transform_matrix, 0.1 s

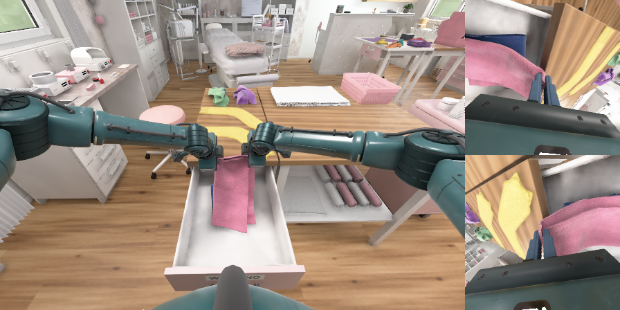R 625 -63 843, 58 11 -81, -81 0 -59, 6. L 606 61 845, 57 -14 -81, 82 2 57, 7. Base. Head 0 40. Camera 114 0 1280, 77 0 -64, 0 -100 0
right matrix: 0.065 -0.811 0.581 0.625 -0.994 -0.003 0.107 -0.063 -0.085 -0.585 -0.807 0.843; gripper: 0.006
left matrix: 0.068 0.819 0.569 0.606 0.990 0.017 -0.143 0.061 -0.127 0.573 -0.810 0.845; gripper: 0.007
base: 0.000 0.000 0.000
head: 0.002 0.700

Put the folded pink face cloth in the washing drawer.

right matrix: 0.064 -0.807 0.588 0.634 -0.994 -0.002 0.106 -0.063 -0.084 -0.591 -0.802 0.838; gripper: 0.007
left matrix: 0.069 0.817 0.573 0.615 0.989 0.017 -0.144 0.061 -0.128 0.577 -0.807 0.840
